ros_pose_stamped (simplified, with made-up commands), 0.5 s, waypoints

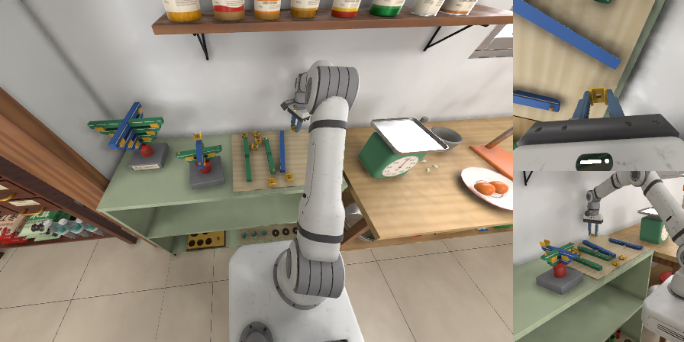R 697 -135 59, 1 0 -100, 92 40 1, 29. Base. Camera 0 141 610, 62 -7 -78, -11 -99 0
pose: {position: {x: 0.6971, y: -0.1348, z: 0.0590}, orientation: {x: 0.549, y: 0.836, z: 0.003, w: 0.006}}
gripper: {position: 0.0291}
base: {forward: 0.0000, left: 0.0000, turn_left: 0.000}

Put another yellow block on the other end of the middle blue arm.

pose: {position: {x: 0.6136, y: -0.0015, z: 0.1502}, orientation: {x: 0.343, y: 0.939, z: 0.000, w: 0.005}}
gripper: {position: 0.0000}
base: {forward: 0.0001, left: 0.0000, turn_left: 0.000}
